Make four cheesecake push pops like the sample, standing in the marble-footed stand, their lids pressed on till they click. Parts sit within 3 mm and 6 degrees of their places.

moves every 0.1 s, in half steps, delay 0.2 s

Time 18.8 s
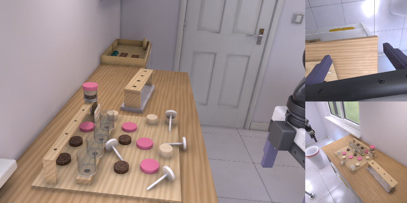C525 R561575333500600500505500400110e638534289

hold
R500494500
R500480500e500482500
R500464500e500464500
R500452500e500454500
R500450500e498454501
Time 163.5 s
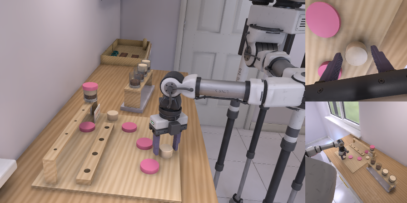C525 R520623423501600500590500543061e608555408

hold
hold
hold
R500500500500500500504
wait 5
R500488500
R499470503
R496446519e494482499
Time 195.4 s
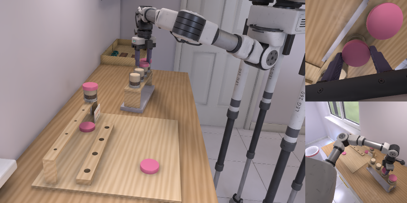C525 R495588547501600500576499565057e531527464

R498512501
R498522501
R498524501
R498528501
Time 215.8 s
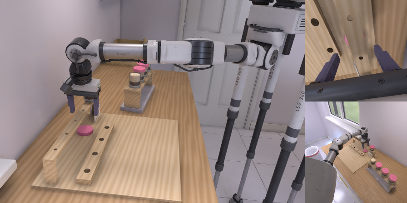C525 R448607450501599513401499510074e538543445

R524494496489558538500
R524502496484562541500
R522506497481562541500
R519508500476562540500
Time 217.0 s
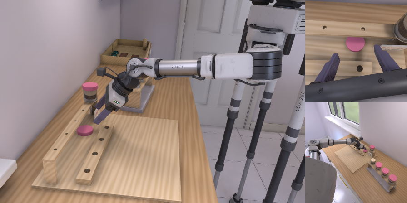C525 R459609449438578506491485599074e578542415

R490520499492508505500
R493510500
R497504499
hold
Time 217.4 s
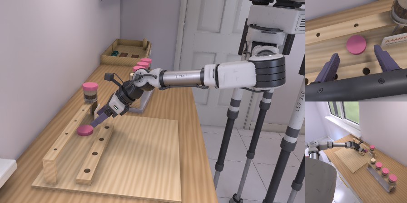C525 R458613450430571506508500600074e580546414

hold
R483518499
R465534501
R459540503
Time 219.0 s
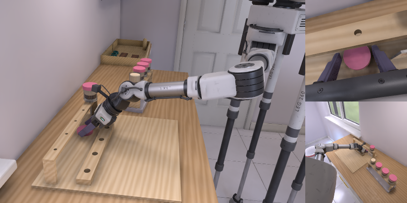C525 R447624450430571505507500600059e570555418

hold
hold
R504494499498500494500
R512484500499500484500
R523470499498500468500
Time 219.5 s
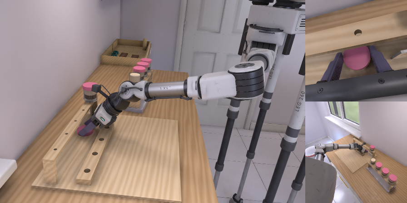C525 R447624450430571505507500600057e570555418

R534460497496500450500
R538452499496500438500
R536446500497500433500
R528444503498500435500
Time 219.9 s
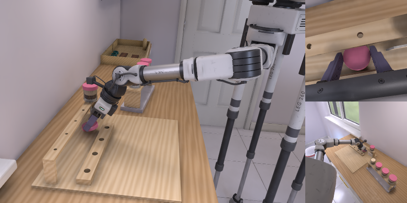C525 R452618449452587503507501600057e566543420

R519444504498500442500
R512446504499502458500
R509446506500504474500
R517430522506518491500
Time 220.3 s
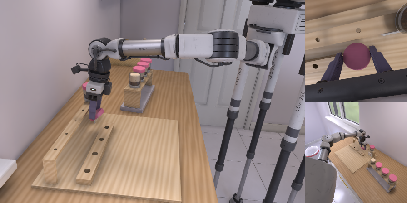C525 R458605449496600501507500600057e549534435

R528414546514536503500
R539414567519552511500
R549424585524562515500
R553438592526566519500
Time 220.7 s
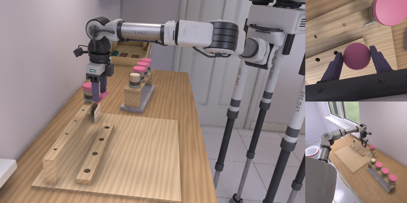C525 R462590455498600507525493597057e551529435

R554448594526568521500
R554456596526568526500
R556464600524566530500
R560476606522562531500
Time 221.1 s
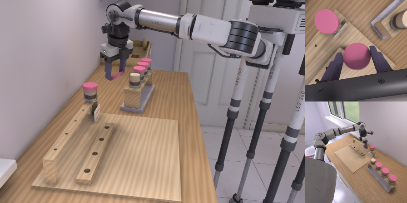C525 R473577475492596528568485571057e561528427

R563486607520554530500
R555504591516540525500
R539520567511526517500
R522530541505512508500
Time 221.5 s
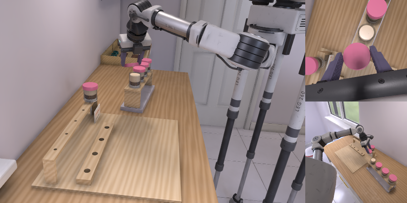C525 R485572496487588546593495535057e567535421

R509528518
R503516505
hold
hold
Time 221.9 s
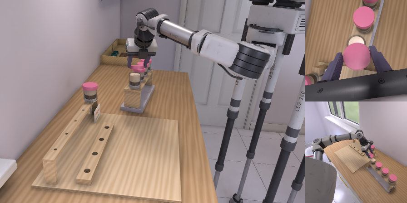C525 R490578504486585550596500527057e569541419

hold
R490510528
R482518553
R484520549
R491516527
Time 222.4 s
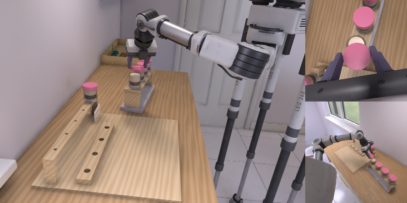C525 R489578505486585550596500528057e567541420

R498512511
R499512503
R500512500
R501512497
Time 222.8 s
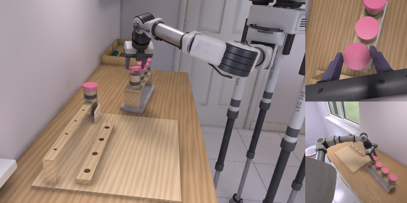C525 R487582513486585550596500528057e562541423

R502508496
R501504494
R501500494
R502500492
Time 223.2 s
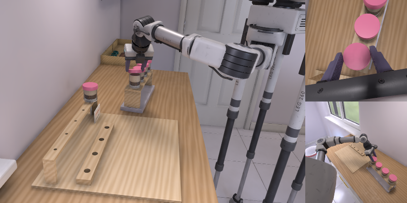C525 R487584512486585550596500528057e562543423

R503502493506500501500
R501504494514500503500
R501506497520500506500
R502508496524500508500
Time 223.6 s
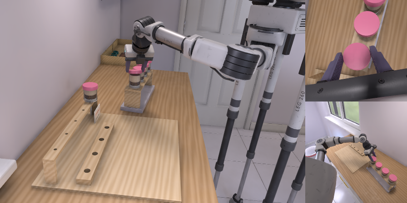C525 R487585511486585551596500528057e564544422

R501508497524500508500
R499506498520500506500
hold
R501502502504500502500
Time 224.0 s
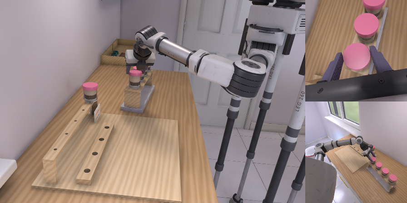C525 R488586511482574565596500528057e569555418

hold
R500500500
hold
R498510501
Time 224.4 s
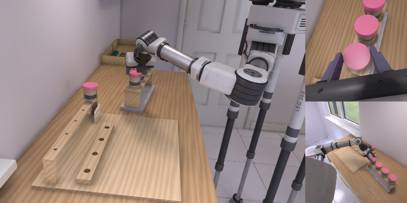C525 R488587511480570569596500528057e571559417

R499520503
R500524500
R500528500
R500528500
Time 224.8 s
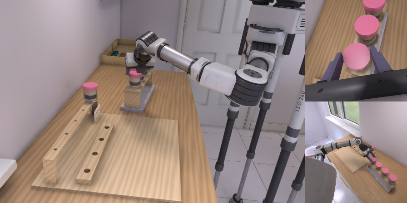C525 R488587511480569569596500528057e571560417

R500522500
R498510501
R498498501
R500496500
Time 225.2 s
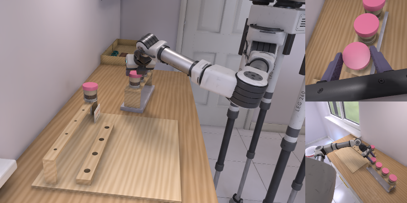C525 R488588511480569570596501527057e572561417

hold
hold
hold
hold
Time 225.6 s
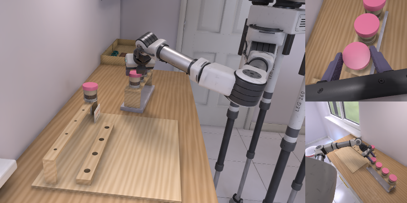C525 R488588511480570568596500528056e571560417

R500500500499500498513
hold
R500500500500500500500
hold
hold
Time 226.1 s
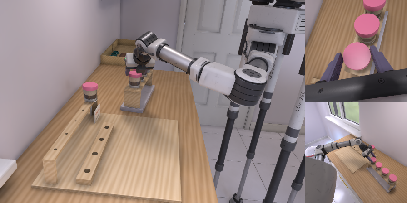C525 R488588511481570568596500528066e571559417

hold
R500486500
R502468499500500500540
R512440500497500499500
R524418501494500499500
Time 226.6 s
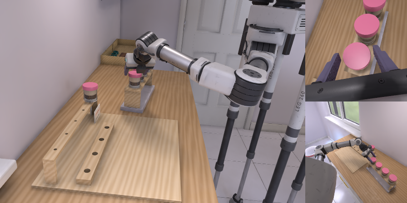C525 R488587511480570568596500528069e571559417

R546416496477500494500
R563428494458500487500
R584446493445500481500
R597462491442500481500
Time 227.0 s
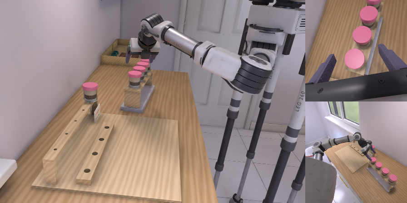C525 R493572510482576563596500528098e571547417

R598478493452500486500e508422523
R586488496469502489500e508468509
R560496497484502494500e512488500
R537500498
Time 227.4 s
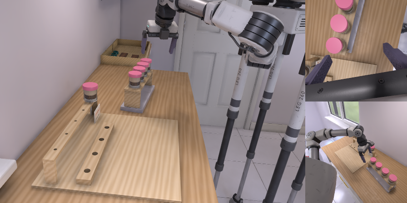C525 R511562509491595530596500528109e573521422

R519500500
hold
hold
hold
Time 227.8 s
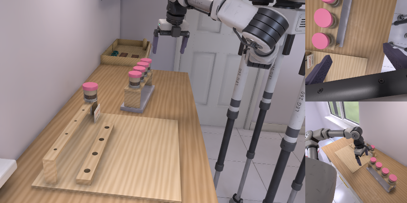C525 R521562508494597523596500528109e576520422

hold
hold
hold
hold
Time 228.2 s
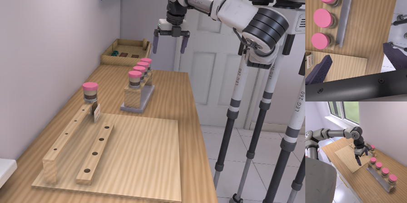C525 R521562508494597523596500527109e576520422

hold
hold
hold
hold
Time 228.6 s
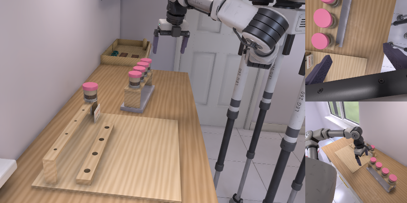C525 R521562508494597523596499527109e576520422

hold
hold
hold
hold
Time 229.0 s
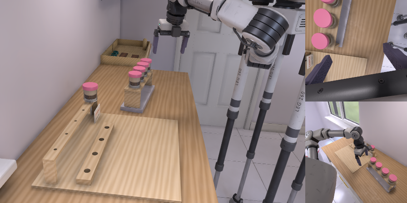C525 R521562508494597523596499527109e576520422

done
